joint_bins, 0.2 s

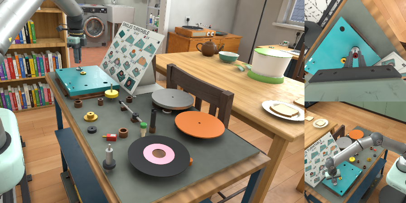R joints -44 50 15 65 -12 66 98, 447 513 903, 0 0 -100, 64 77 0, 15. Torso joints 469. Base. Camera 155 -609 1249, 51 74 -44, 85 -53 8

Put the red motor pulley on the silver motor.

127 130 128 128 128 127 129 0 128 128 128 128
